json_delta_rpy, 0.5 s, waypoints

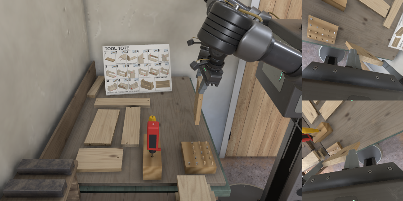R 402 -111 286, 21 22 -95, -20 -94 -26, 0. L 401 34 286, 21 -22 -95, 20 -94 26, 0. Base. Camera 530 906 741, 8 -86 -51, -100 -9 1

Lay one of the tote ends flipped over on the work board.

{"right": {"position": {"x": 3.1, "y": 0.2, "z": -0.8}, "rotation": {"roll": 0.6, "pitch": 0.2, "yaw": 0.1}, "grip": 0.01}, "left": {"position": {"x": 3.0, "y": -4.7, "z": -0.3}, "rotation": {"roll": -0.4, "pitch": 0.2, "yaw": -0.1}}, "base": {"forward": -1.9, "left": 0.0, "turn_left": -0.3}}
